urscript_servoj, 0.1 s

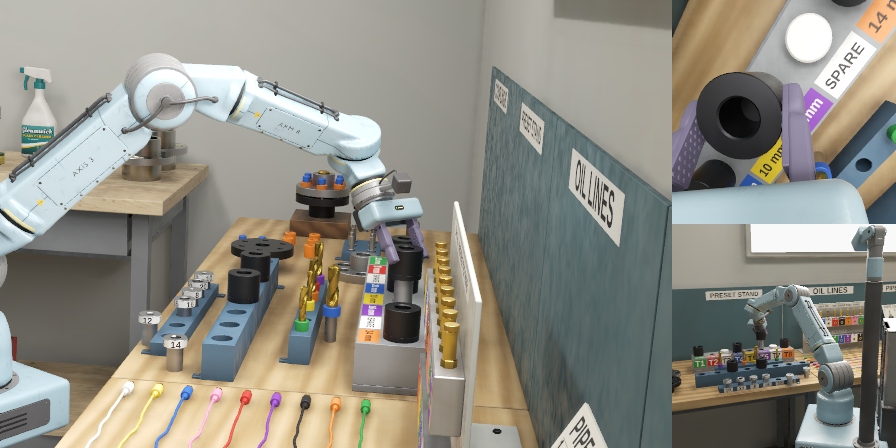R joints 50 40 17 72 -70 74 -114, 490 -500 173, -14 -55 -82, -97 24 0, 54. Torso joints 471. Base. Camera -975 -1392 563, 81 56 -20, 57 -82 6
servoj([0.8769, 0.7000, 0.3020, 1.2582, -1.2187, 1.2873, -1.9829])
rq_move(65)
set_torso([0.471])
set_base([0.000, 0.000, 0.0000])

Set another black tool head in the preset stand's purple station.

servoj([0.8792, 0.6984, 0.3016, 1.2853, -1.2203, 1.2575, -1.9470])
rq_move(100)
set_base([0.000, 0.000, 0.0001])
